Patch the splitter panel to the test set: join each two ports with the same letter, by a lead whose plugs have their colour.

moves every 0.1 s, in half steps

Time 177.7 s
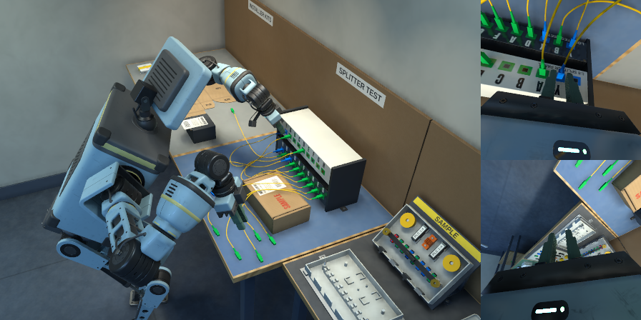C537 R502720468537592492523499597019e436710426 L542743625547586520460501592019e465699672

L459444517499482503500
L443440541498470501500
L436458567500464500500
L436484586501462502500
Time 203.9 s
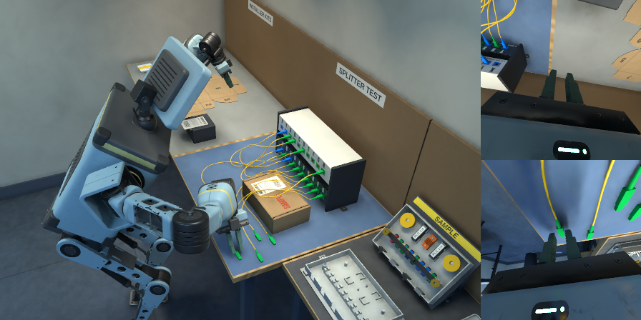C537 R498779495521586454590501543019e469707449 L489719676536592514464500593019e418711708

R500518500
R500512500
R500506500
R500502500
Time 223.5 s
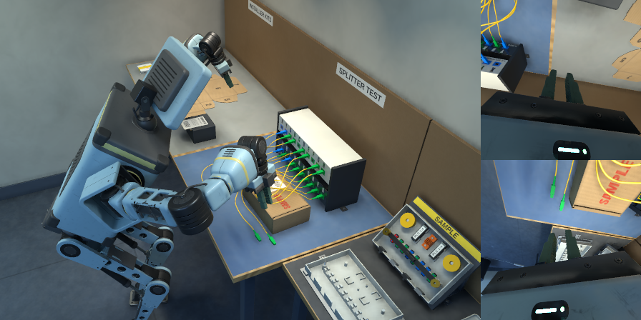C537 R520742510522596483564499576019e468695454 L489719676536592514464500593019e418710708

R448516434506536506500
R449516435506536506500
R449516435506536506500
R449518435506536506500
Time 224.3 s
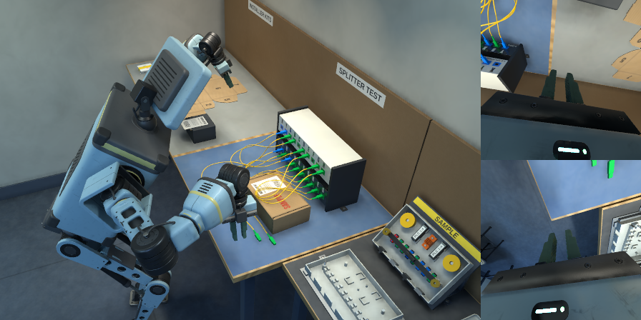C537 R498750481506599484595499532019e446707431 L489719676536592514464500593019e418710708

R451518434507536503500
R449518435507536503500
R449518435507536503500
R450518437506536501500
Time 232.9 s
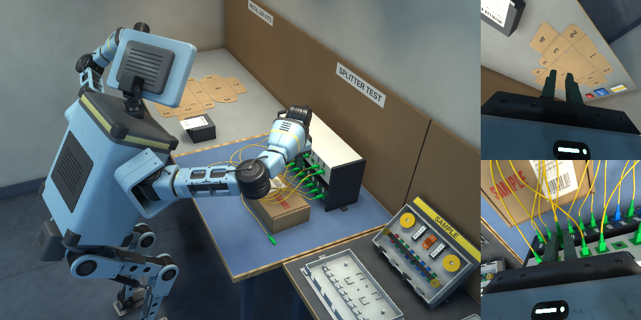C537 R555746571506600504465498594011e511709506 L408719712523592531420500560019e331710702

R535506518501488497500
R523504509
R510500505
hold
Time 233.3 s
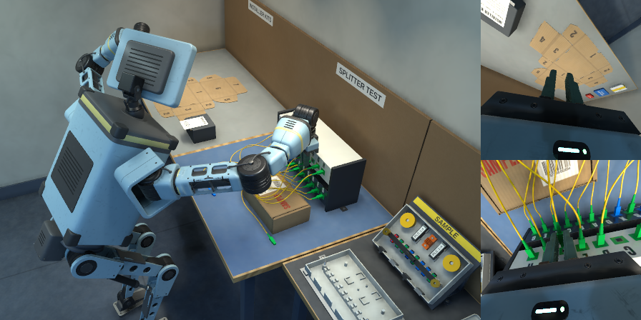C537 R560747574507600505460498592011e512709511 L408719712523592531420500560019e331710702

hold
hold
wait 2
R506500501498500501500
R509498504
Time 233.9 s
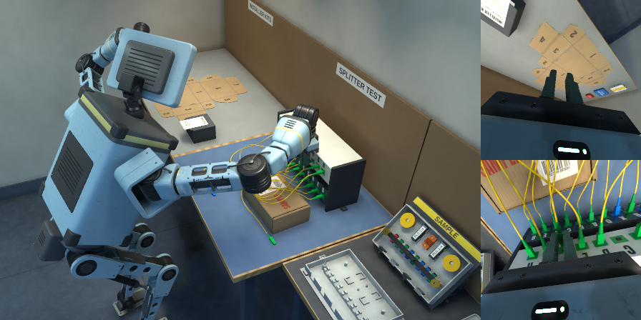C537 R560746574507600505460498592011e512709512 L408719712523592531420500560019e331710702

R509500506497500499500
R509500504
R512500504
R513500506
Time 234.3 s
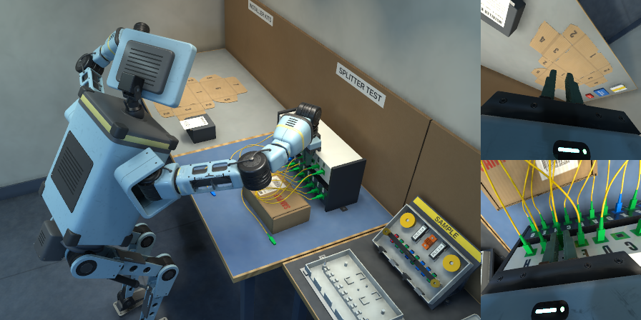C537 R562746575506600503460499592011e512709515 L408719712523592531420500560019e330710702

R515500505
R516500506
R519500507
R521500508
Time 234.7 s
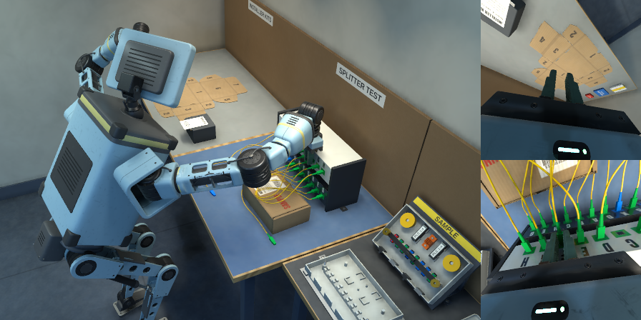C537 R564746576505600503460500592011e512709518 L407719711524592531420500560019e330710702

hold
hold
hold
R509500504
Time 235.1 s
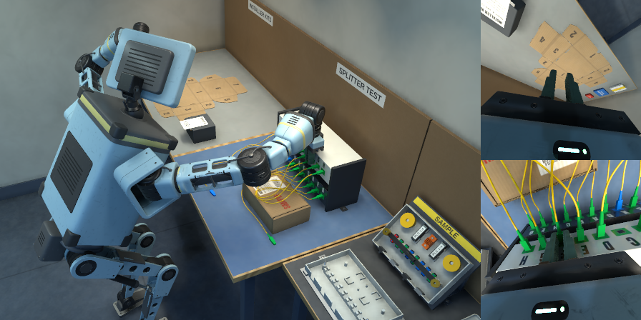C537 R565746576505600503460500592011e512709519 L407719711524592531420500560019e331710702

R506500501
R500502500
R497502499
hold
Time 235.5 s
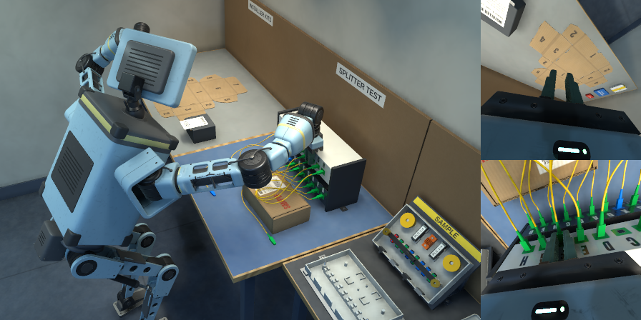C537 R565746576507600503460500592011e512709517 L408719712523592531420500560019e331710702

hold
R497500499499500503510
R497500499499500503508
hold
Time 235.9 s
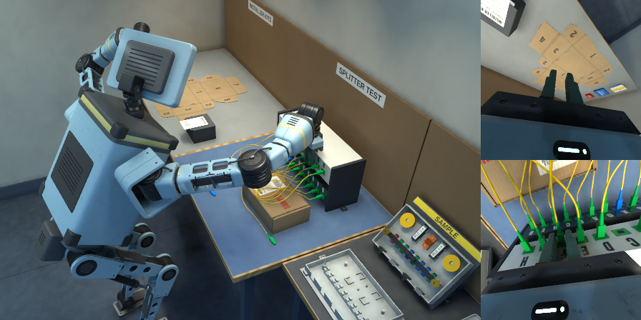C537 R564746576506600503460499592018e512709517 L408719712523592531420500560019e331710702

hold
R500498500
R497484499
R495464496500506500500
R488444489500518500500
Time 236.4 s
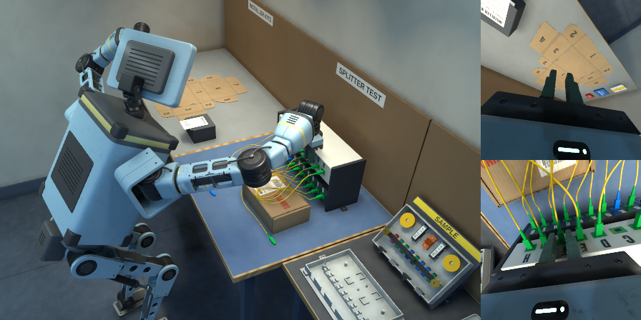C537 R564743576506600503462499592019e512707517 L408719712523592531420500560019e331710702

R483432480500530500500
R478430469501536502500
R474436460499538503500
R469446451499538503500
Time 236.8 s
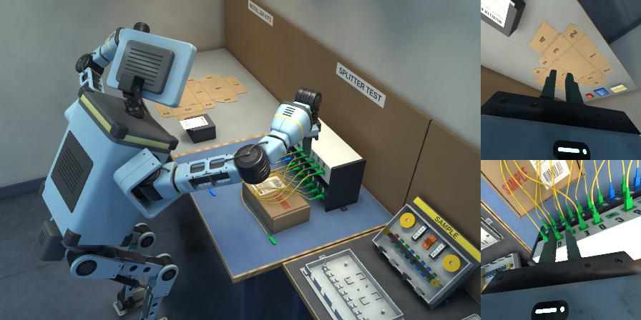C537 R559728569506600502486499599019e510701513 L408719712523592531420500560019e331710702

R465456446499538503500
R464466440499538503500
R462476434501538502500e485498436
R461490432502538503500e482502431
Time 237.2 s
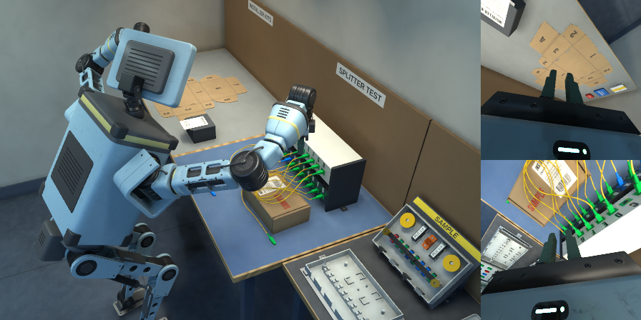C537 R551721556505600500515499599019e507700501 L408719712523592531420500560019e330710702

R460500430500538504500e479506430
R462508429500538504500e476512430
R463516431501538502500e474516429
R465526434501538502500e473524432
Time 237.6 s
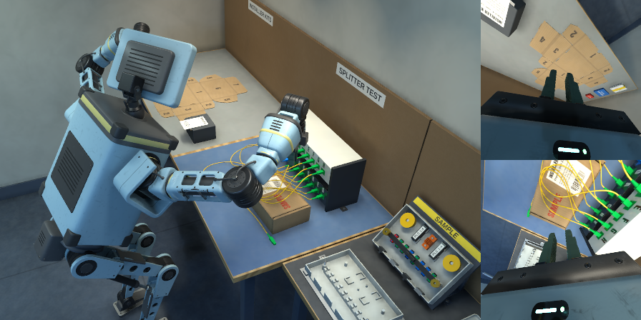C537 R543722541503600499542499591019e502702485 L408719712523592531420500560019e331710702

R465534437500538504500e470528434
R467542441500538504500
R469546444502538503500
R474552448501538502500
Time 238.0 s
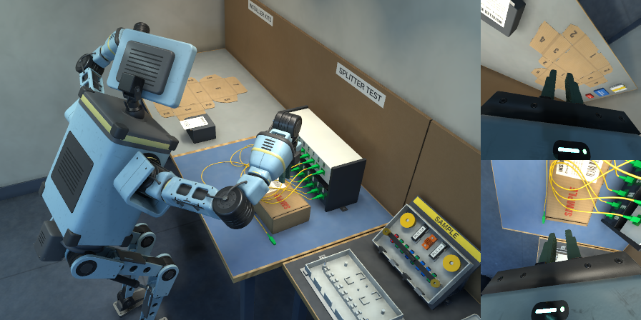C537 R536731528501600500566499575019e495710472 L408719712523592531420500560019e331711702

R474560452501536502500
R477564457501536502500
R480568461501536502500
R482578464501530502500
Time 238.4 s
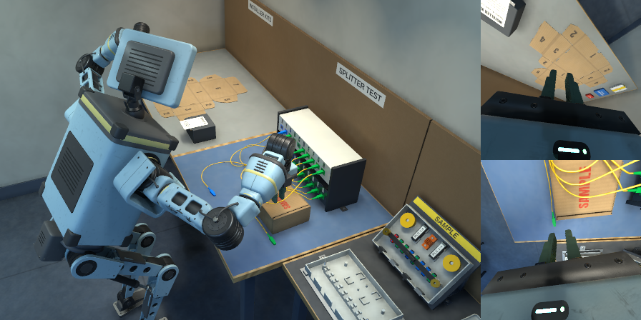C537 R531745518501600500584499554019e488720462 L408719712523592531420500560019e331711702

R484588468501522502500
R486598474
R490600480
R494590487500500500500
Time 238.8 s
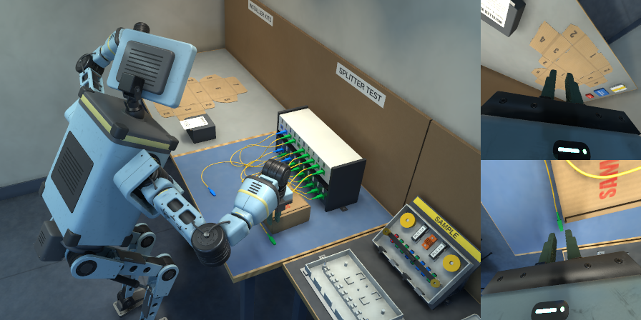C537 R528765513500600501589500545019e480728455 L408719712523592531420500560019e331711702

R496572493
R498546497
R499522498
R500508500
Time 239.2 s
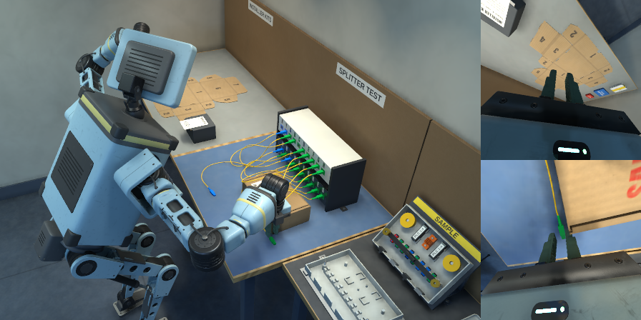C537 R527776512500600501590500545019e478729453 L408719712523592531420500560019e331711702

hold
hold
hold
R501516502
R502532503499500498500
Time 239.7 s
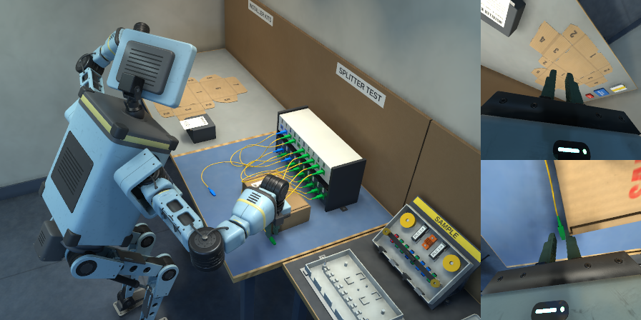C537 R527778512500600501589500545019e478729453 L408719712523592531420500560019e331711702

R501536502
R501530502
R500520500
R500510500
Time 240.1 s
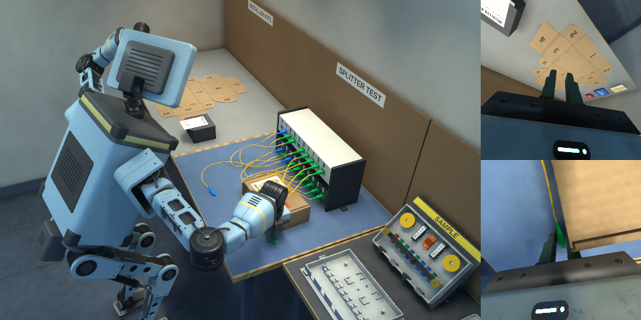C537 R528784512500600500590500545019e478729453 L408719712523592531420500560019e331711702

hold
R500504500498500501481
hold
hold
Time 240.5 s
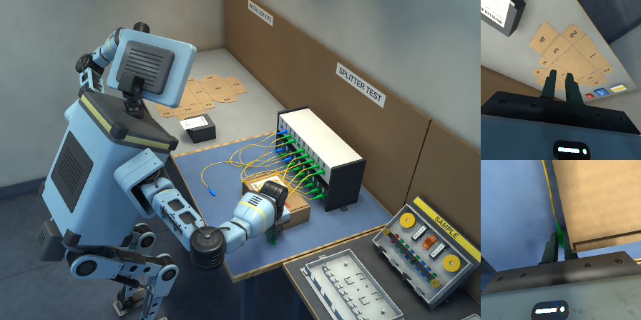C537 R528784512500600499589500545012e478729453 L408719712523592531420500560019e331711702

hold
hold
hold
R492486498
R481468496502496499500
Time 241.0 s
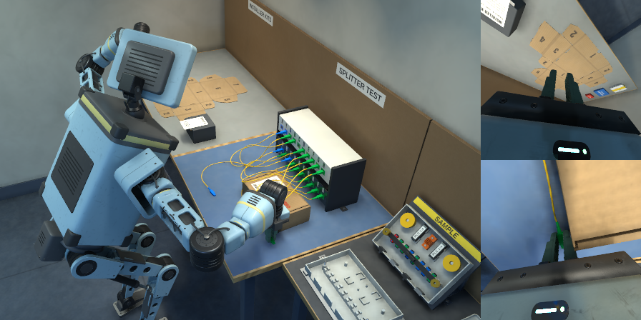C537 R526782512500600500589500545011e478729453 L408719712523592531420500560019e331711702

R465440494502484499500
R455420496500470500500
R453410509500464500500
R459408524499464503500
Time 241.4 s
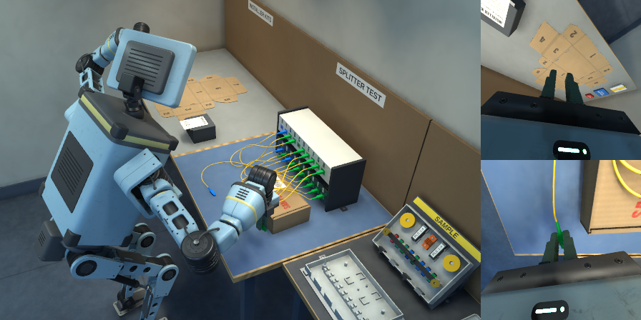C537 R517765512501600500578499563011e474730450 L408719712523592531420500560019e331711702

R470414543499464503500
R485422562501462502500
R499434579500462500500
R509446589500464500500
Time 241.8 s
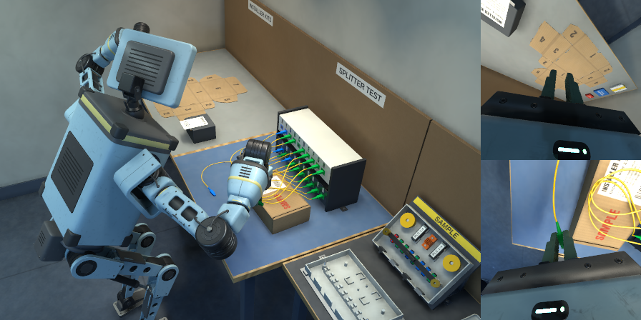C537 R515749526501600500557499582011e485723458 L408719712523592531420500560019e331711702

R517456594501464502500
R523462595501464502500
R524464596502464499500
R519466597502462499500e548458583
